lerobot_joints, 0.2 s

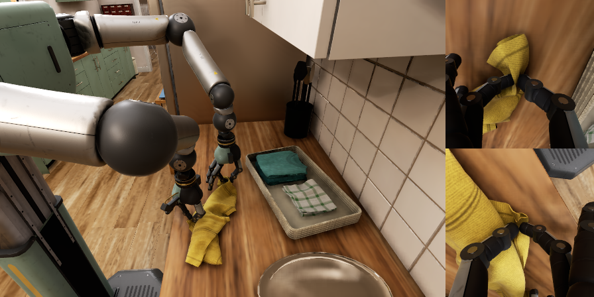R joints 82 9 -117 97 -63 -12 31, 415 -10 930, 0 0 -100, -83 56 0, 0, tips 0 -10 145, 23 84 143, 0 7 147, -23 82 143. L joints 91 24 -127 89 -49 1 -13, 545 141 949, 4 -7 -100, 98 19 3, 0, tips 0 5 144, 23 -78 145, 0 -12 146, -23 -78 145. Torso joints 922. Base. Camera 524 -529 1524, 0 84 -55, 100 -3 -4
{"right_j1.pos": 81.6, "right_j2.pos": 8.8, "right_j3.pos": -116.8, "right_j4.pos": 97.3, "right_j5.pos": -62.8, "right_j6.pos": -11.8, "right_j7.pos": 31.4, "right_grip.pos": 0, "right_thumb_x.pos": 0.0, "right_thumb_y.pos": -10.4, "right_thumb_z.pos": 145.4, "right_index_x.pos": 23.0, "right_index_y.pos": 84.1, "right_index_z.pos": 143.1, "right_middle_x.pos": 0.0, "right_middle_y.pos": 6.7, "right_middle_z.pos": 147.3, "right_ring_x.pos": -23.0, "right_ring_y.pos": 82.0, "right_ring_z.pos": 143.5, "left_j1.pos": 91.3, "left_j2.pos": 23.6, "left_j3.pos": -126.7, "left_j4.pos": 88.9, "left_j5.pos": -49.1, "left_j6.pos": 1.2, "left_j7.pos": -13.3, "left_grip.pos": 0, "left_thumb_x.pos": 0.0, "left_thumb_y.pos": 4.9, "left_thumb_z.pos": 144.3, "left_index_x.pos": 23.0, "left_index_y.pos": -78.3, "left_index_z.pos": 144.6, "left_middle_x.pos": 0.0, "left_middle_y.pos": -12.5, "left_middle_z.pos": 145.5, "left_ring_x.pos": -23.0, "left_ring_y.pos": -78.2, "left_ring_z.pos": 144.7, "t1.pos": 921.8, "forward.pos": 0.0, "left.pos": 0.0, "turn_left.pos": 0.0}

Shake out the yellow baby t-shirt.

{"right_j1.pos": 81.4, "right_j2.pos": 8.8, "right_j3.pos": -117.0, "right_j4.pos": 97.1, "right_j5.pos": -62.6, "right_j6.pos": -11.8, "right_j7.pos": 31.2, "right_grip.pos": 0, "right_thumb_x.pos": 0.0, "right_thumb_y.pos": 7.2, "right_thumb_z.pos": 136.7, "right_index_x.pos": 23.0, "right_index_y.pos": 88.4, "right_index_z.pos": 140.1, "right_middle_x.pos": 0.0, "right_middle_y.pos": -19.1, "right_middle_z.pos": 132.6, "right_ring_x.pos": -23.0, "right_ring_y.pos": 77.4, "right_ring_z.pos": 145.1, "left_j1.pos": 91.3, "left_j2.pos": 23.6, "left_j3.pos": -126.7, "left_j4.pos": 88.9, "left_j5.pos": -49.1, "left_j6.pos": 1.2, "left_j7.pos": -13.3, "left_grip.pos": 0, "left_thumb_x.pos": 0.0, "left_thumb_y.pos": -9.5, "left_thumb_z.pos": 136.4, "left_index_x.pos": 23.0, "left_index_y.pos": -78.0, "left_index_z.pos": 144.8, "left_middle_x.pos": 0.0, "left_middle_y.pos": 10.9, "left_middle_z.pos": 135.1, "left_ring_x.pos": -23.0, "left_ring_y.pos": -77.9, "left_ring_z.pos": 144.8, "t1.pos": 921.7, "forward.pos": 0.0, "left.pos": 0.0, "turn_left.pos": 0.0}
